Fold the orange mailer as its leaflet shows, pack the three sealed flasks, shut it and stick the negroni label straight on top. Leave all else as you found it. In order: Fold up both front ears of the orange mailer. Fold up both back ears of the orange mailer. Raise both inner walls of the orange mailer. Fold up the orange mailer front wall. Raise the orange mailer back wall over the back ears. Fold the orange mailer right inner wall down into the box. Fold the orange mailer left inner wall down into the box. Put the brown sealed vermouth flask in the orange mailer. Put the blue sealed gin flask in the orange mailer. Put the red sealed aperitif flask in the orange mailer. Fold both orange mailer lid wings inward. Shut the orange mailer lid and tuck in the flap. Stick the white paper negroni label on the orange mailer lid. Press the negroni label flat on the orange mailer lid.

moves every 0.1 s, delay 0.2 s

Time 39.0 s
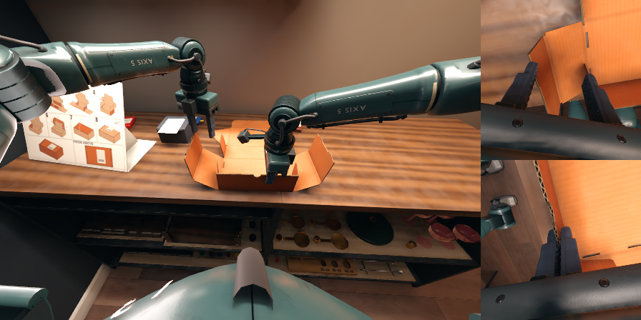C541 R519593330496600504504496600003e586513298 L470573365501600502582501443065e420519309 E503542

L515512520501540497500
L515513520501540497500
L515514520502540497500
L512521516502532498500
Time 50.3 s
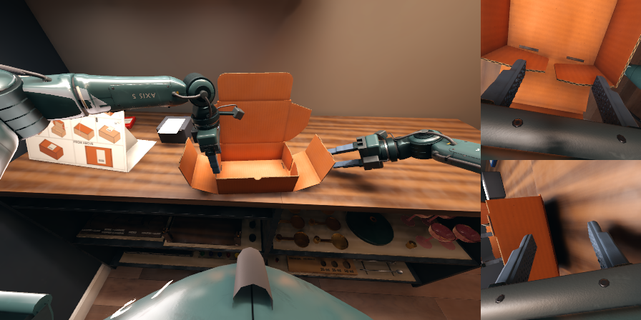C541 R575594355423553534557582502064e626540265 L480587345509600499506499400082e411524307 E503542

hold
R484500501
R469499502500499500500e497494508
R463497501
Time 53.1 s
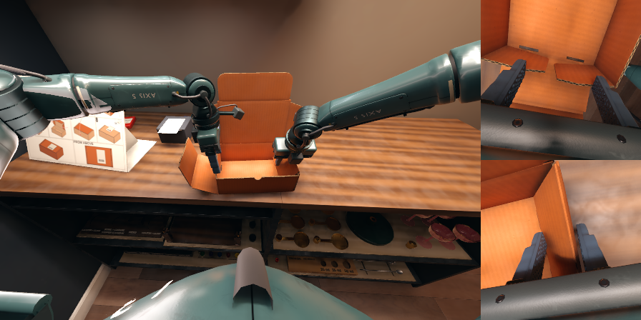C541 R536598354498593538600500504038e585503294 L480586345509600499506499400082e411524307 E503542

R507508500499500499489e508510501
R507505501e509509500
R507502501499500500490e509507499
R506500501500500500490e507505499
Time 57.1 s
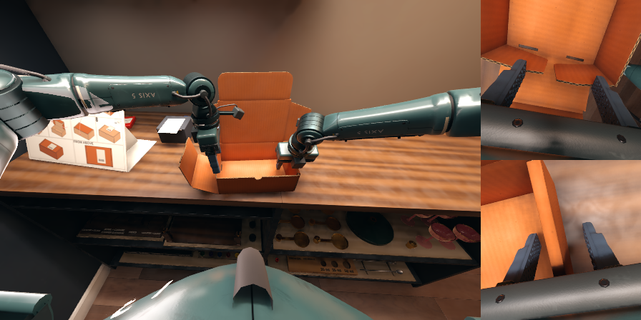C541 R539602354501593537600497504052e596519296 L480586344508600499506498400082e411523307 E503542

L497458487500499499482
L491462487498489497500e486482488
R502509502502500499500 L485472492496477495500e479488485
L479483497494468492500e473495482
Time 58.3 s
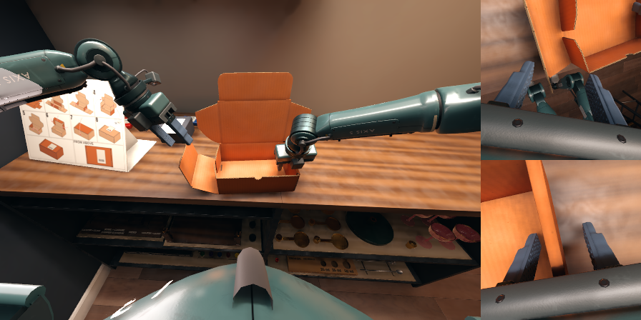C541 R541602354507593536599490505052e593518297 L455567341547587516587458472064e377526278 E503542

L473532516501474474500
L486540515501484477500
L498544514501493482500
L503540512501497487500e502511507
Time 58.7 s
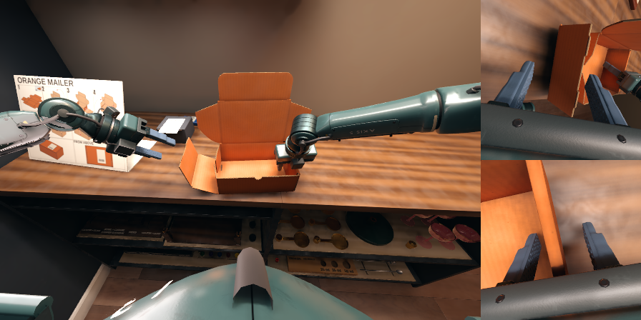C541 R541602354507593536599490505052e593518297 L444583348568562540566425503064e369537262 E503542

L503530509501499491500
L502516505
L501506502500500499500
hold
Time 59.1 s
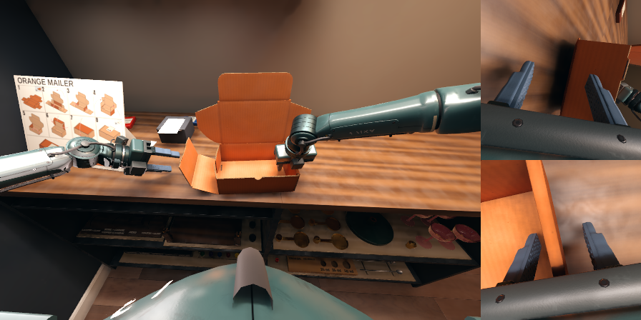C541 R541602354507593536599490505052e593518297 L445594350574553541558418503064e370542265 E503542

hold
hold
hold
L501501501
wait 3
L517499500
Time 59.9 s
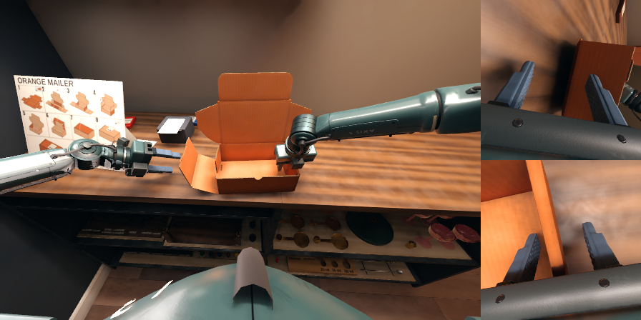C541 R541602354507593536599490505052e593518297 L445594350574553541558418503064e370542265 E503542

L533498498
L539496499
L538495501500500499500
Re498503502 L539493502e514487526
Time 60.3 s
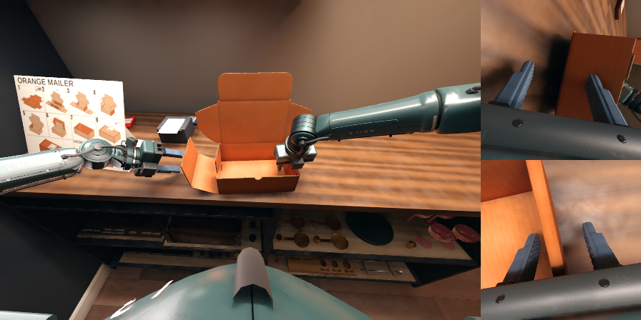C541 R541602354507593536599490505052e593518297 L456593350574553541558418503064e372541270 E503542

L539492502499501500500e518479529
L538491502499501503500e523467531
L536491502499501507500e530455532
L532493501499501511500e541441531
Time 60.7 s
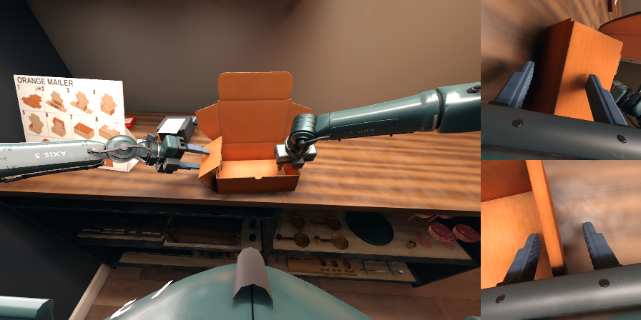C541 R541602354507593536599490505052e593518297 L473588350573554541558419503064e380531282 E503542

L526498500498500514500e555431527
L518502501498499517500e556439518
L512504502499500518500e544462511
L507505502499500518500e529483508
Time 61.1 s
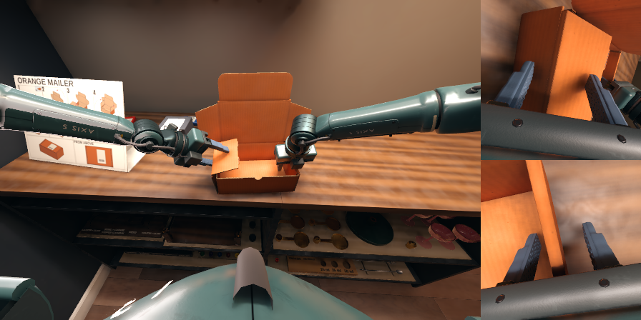C541 R540602354507593536599490505052e593518297 L484587351561568540574433503064e401505294 E503542

L504506501499499518500e521493508
L503507501499499518500e520497509
L502508501498500519496e520499510
L501509501498500519500e520501510
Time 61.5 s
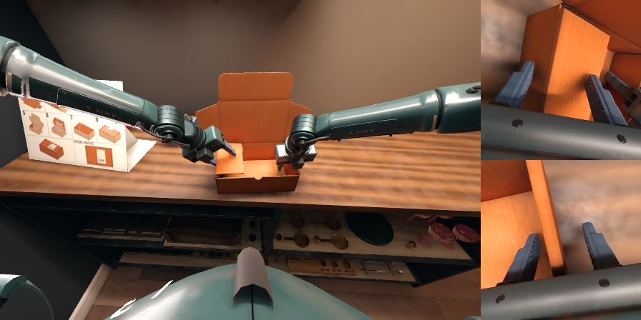C541 R541602354507593536599490505052e593518297 L486588351540583540589455504064e412499297 E503542

L500509501499500518493e521503510
L499509501499500518500e521504510
L499510501499500517493e521507511
L498512501499500515495e517510511
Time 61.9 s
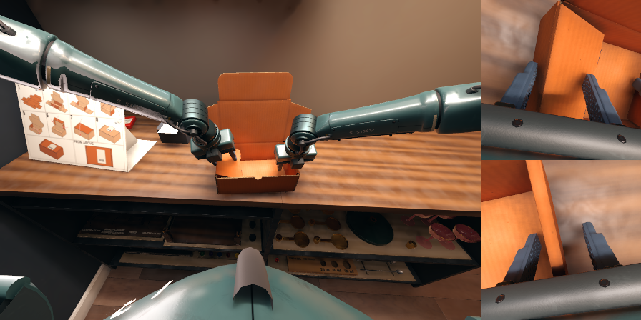C541 R541602354507593536599490505052e593518297 L485591351515591538598482505056e421500301 E503542

L498515501499501512494e513513511
L496515501499500507494e504514508
L496514501500500502487e497513505
L496514501e494513504
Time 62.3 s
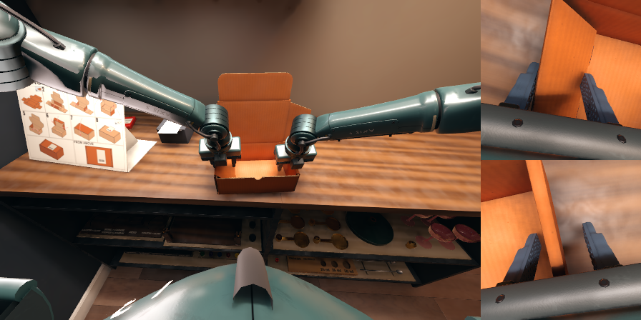C541 R540602354507593536599490505052e593518297 L484596351498593538600500505046e426505306 E503542

L496512501499500500490e493512504
L496509501499500500500e493511503
L495507501500500500490e493510502
L494506501500500500488
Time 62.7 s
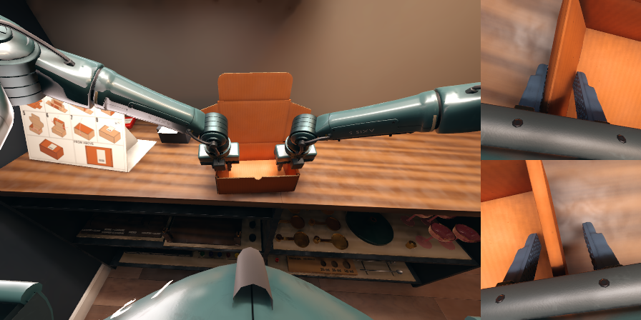C541 R541602354507593536599490505052e593518297 L483600351498593538600500504032e424510307 E503542

L495503501499500500490
L497501501499500500490
L499500502500500500491
L500499502
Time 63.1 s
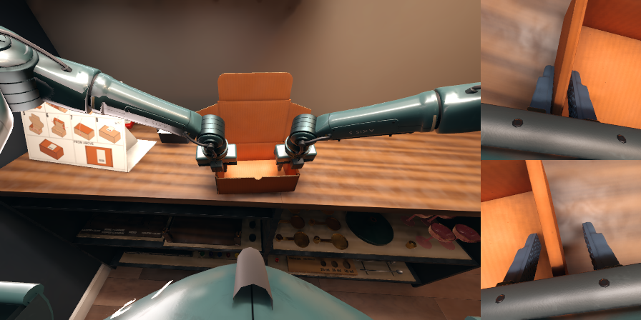C541 R540602354507593536599490505052e593518297 L481601351498593537600500505015e422512307 E503542

hold
L501499501500500499500
L502499501500500499497
L502500501500500499497
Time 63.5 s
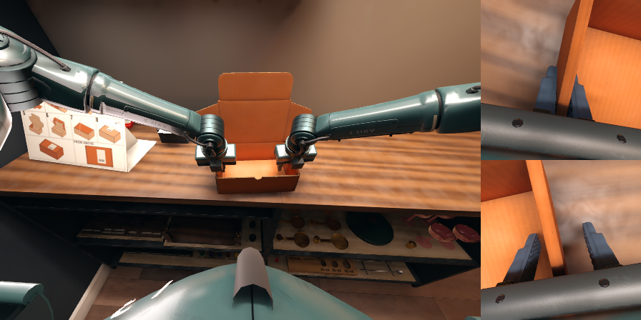C541 R541602354507593536599490505052e593518297 L480600351498593537600501505011e421511307 E503542

hold
hold
hold
L502506501
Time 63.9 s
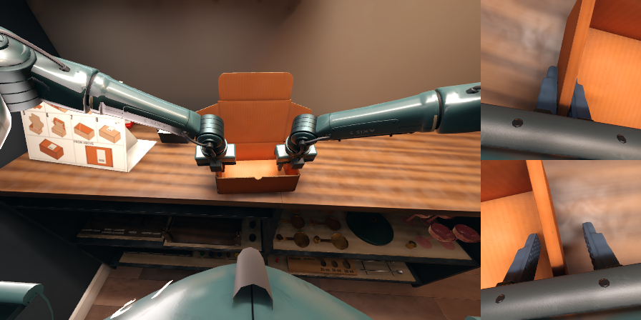C541 R541602354507593536599490505052e593518297 L480600351497593537600501505010e421511307 E503542

L502512501e498510503
L502517501e497517505
L502521501e497518505
L502523501e500517505
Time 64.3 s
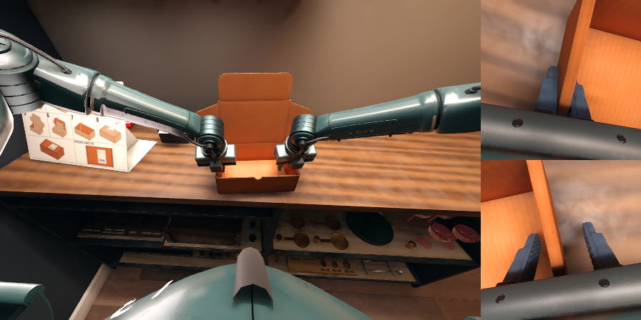C541 R541602355508593536599490505052e593519298 L480601351497592538600501505010e421514308 E503542

L502524501
L502523501
L502522501500500499514
L501521501500500501500
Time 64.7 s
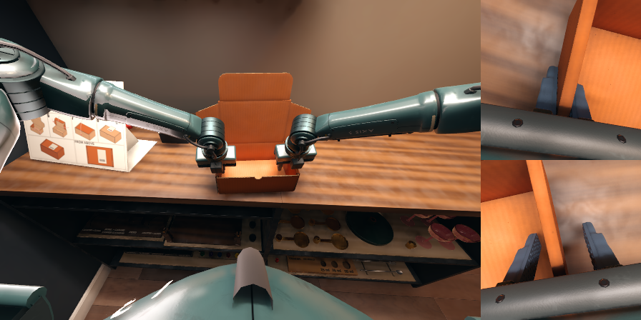C541 R541602355508593536599490505052e593519298 L481602351497593537600501505012e420515309 E503542

R502510502 L498520502501500503520
R503514502502500497500 L495520503503500508500
R504518502502500496500 L493521504504500512500
R503520501502500497500 L494522504504499510500
